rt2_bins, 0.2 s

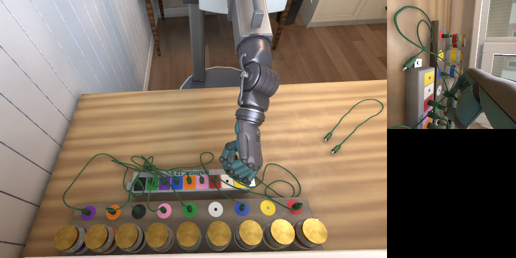R 826 12 91, 41 -63 -66, 84 54 1, 0, tips 18 36 105, 19 57 104, 7 32 69, -8 29 64, -17 31 56. Base. Camera 1026 -17 582, -55 -11 -83, -12 99 -5

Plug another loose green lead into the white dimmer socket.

0 129 126 121 113 120 128 254 128 130 127 128 127 127 128 128 128 128 128 128 128 128 128 128 128 128
